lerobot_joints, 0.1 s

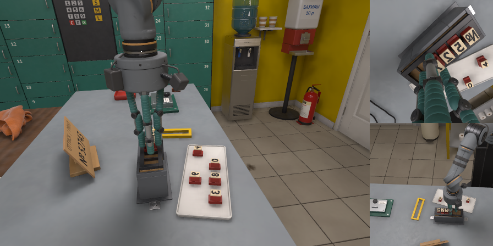R joints 26 3 54 76 -16 57 -44, 598 -293 991, 0 -1 -100, 1 -100 1, 26. Torso joints 897. Camera 580 158 1265, -13 -88 -45, -99 15 -2
{"j1.pos": 26.2, "j2.pos": 3.0, "j3.pos": 54.5, "j4.pos": 76.4, "j5.pos": -15.6, "j6.pos": 57.0, "j7.pos": -44.4, "grip.pos": 21, "t1.pos": 896.7}

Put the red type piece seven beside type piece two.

{"j1.pos": 26.1, "j2.pos": 3.1, "j3.pos": 55.1, "j4.pos": 76.4, "j5.pos": -15.4, "j6.pos": 56.2, "j7.pos": -44.2, "grip.pos": 16, "t1.pos": 896.7}
